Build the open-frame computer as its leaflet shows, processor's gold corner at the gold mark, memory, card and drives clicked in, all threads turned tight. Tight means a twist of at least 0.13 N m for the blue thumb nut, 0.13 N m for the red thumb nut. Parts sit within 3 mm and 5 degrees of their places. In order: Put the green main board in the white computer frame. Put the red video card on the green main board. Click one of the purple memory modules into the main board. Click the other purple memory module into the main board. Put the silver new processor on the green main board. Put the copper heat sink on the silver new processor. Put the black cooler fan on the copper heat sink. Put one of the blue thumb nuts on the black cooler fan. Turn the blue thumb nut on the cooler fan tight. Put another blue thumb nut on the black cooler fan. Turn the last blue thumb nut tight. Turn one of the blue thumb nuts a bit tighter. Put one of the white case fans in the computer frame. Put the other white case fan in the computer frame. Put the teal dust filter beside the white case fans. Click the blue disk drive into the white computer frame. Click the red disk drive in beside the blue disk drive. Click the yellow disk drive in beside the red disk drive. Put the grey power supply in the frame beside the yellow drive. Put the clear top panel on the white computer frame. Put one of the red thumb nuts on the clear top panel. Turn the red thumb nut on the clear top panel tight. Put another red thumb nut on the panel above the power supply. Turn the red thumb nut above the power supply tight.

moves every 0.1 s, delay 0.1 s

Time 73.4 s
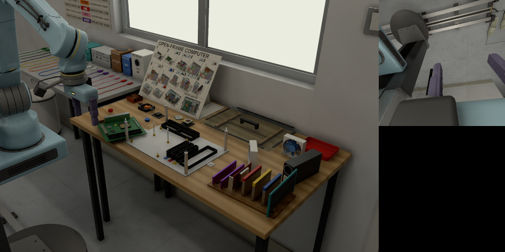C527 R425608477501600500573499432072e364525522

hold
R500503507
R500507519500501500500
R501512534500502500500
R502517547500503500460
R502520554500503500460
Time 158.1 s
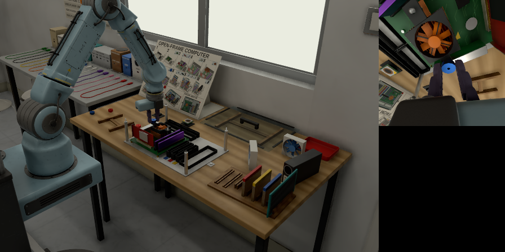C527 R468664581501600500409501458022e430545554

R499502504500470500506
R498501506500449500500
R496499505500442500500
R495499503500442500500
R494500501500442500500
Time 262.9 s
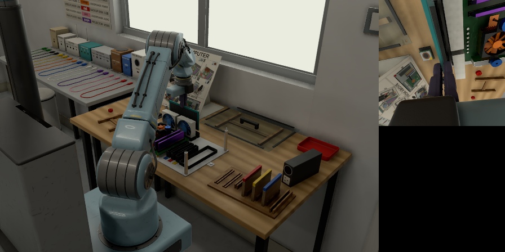C527 R496653592501600501431502428004e482571517

hold
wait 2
R500501500
R500504500
R500506500
R500506500
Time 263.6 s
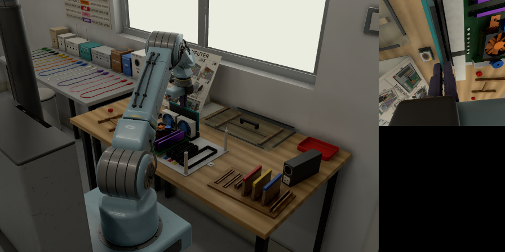C527 R496655593501600501431502428004e482572518

R500505499
R500507499
R500510500
R500500500
hold
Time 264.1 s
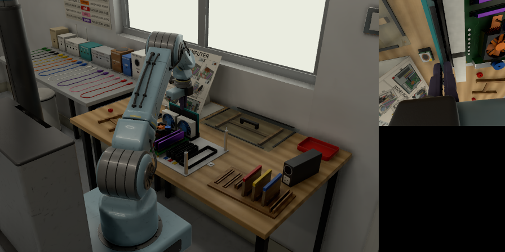C527 R496655593502600502431502428004e482572518

hold
hold
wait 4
R499501500
R499503500
R499505500
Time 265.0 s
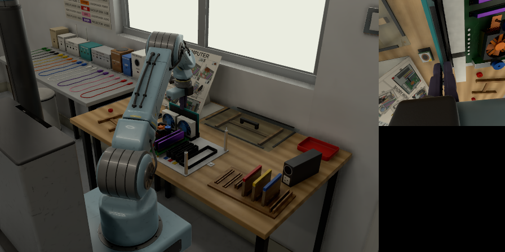C527 R496655593501600501431502428004e482572518

R500508500
R500500500
hold
hold
hold
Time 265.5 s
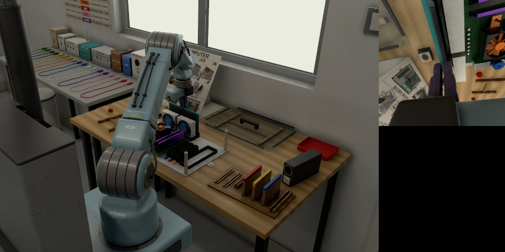C527 R496655593501600501431502428004e482572518

hold
R500500500
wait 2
R500499499
R500501499
R500503500
R500505500
R500506500
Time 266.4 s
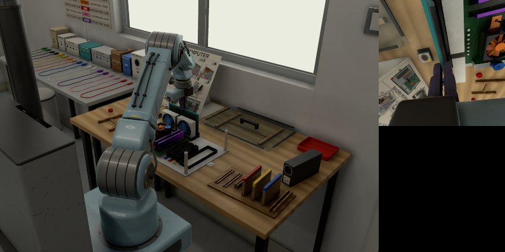C527 R495656592501600501431502428004e482572518

R500506500
R500506500499500500500
R500506500
R501506500
R501505499
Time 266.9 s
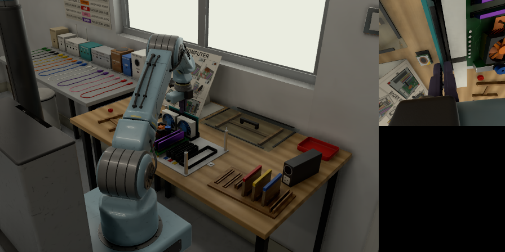C527 R496660592501600501431501428004e482574519

R500505499
R500504499
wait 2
R501501500
R501500500500500500510
R501500500500500500506
